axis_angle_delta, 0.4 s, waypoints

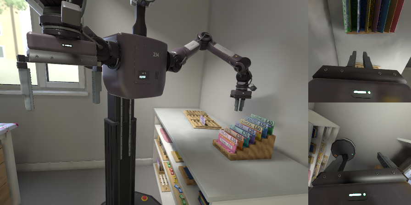R 319 -382 1134, 0 0 -100, 0 -100 0, 110. L 352 582 995, 0 1 -100, -61 -79 0, 20. Base. Camera 664 -463 1198, -71 68 -19, 68 73 4

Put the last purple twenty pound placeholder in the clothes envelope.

right position: 0.0 0.0 0.0; rotation: -0.81 -0.59 -0.01 0.1
left position: -15.1 5.1 -4.6; rotation: -0.04 0.07 -1.00 3.5
base: 0.0 0.0 0.0
